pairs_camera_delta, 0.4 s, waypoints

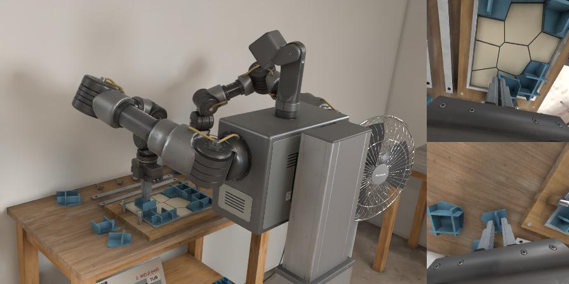R -61 113 1969, -8 94 34, -18 32 -93, 17. L -222 179 1669, -7 94 33, 69 29 -66, 3. Base. Camera 808, 8 -94 -33

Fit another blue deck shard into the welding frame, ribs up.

R: position x=-2 y=+16 z=+6 | L: position x=-2 y=+22 z=+7 grip=-3 | base forward=+0 left=+0 turn_left=+0.0
